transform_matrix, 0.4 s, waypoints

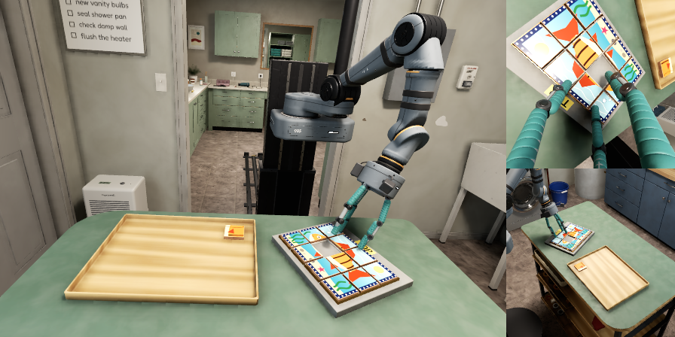R 511 61 54, 18 -44 -88, 34 -81 47, 76. Base. Camera 1117 -240 475, -93 6 -37, 4 100 6
matrix: 0.921 0.344 0.184 0.511 0.390 -0.810 -0.438 0.061 -0.002 0.475 -0.880 0.054; gripper: 0.076
base: 0.000 0.000 0.000

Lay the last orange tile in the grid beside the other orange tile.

matrix: 0.931 0.319 0.179 0.508 0.366 -0.816 -0.447 0.041 0.003 0.481 -0.876 0.083
